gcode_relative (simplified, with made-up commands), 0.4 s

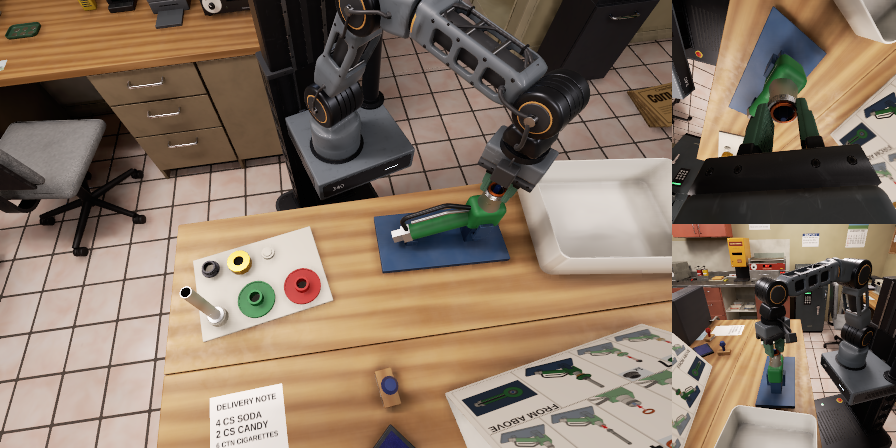R 496 147 202, 0 0 -100, 89 45 0, 30. Base. Camera 730 -246 741, -46 15 -87, 39 92 -5

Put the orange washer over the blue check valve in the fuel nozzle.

G91 G1 X-0.6 Y0.4 Z0.1 A0.0 B0.0 C0.0 S42.2
